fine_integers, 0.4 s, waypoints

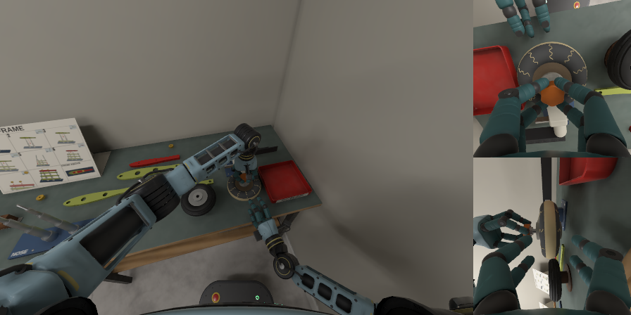R 414 -75 873, 92 38 -7, -7 -3 -100, 57, tips 19 -37 131, 19 37 131, -19 37 131, -19 -37 131. L 513 -34 935, 0 0 -100, -9 100 0, 6, tips 20 10 129, 19 -12 130, -19 -13 130, -19 13 130. Base. Head 0 48. Camera 132 -1 1482, 67 0 -74, 0 -100 0
41390,-7461,87266,-14279,9605,-8947,5712,1858,-3682,13107,1857,3651,13135,-1857,3650,13134,-1857,-3706,13118,51271,-3425,93535,-1410,31379,-6,628,2003,1032,12880,1857,-1216,12969,-1857,-1250,12963,-1857,1307,13018,0,0,0,-9,8374

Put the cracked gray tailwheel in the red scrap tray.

44319,-6252,87315,-14290,9593,-8959,5785,1858,-3731,13126,1857,3733,13138,-1857,3734,13138,-1857,-3727,13139,51235,-3428,97796,-1392,31379,-8,0,1831,12,12474,1857,694,12074,-1857,568,12053,-1857,-801,12017,19,-38,0,-14,8371
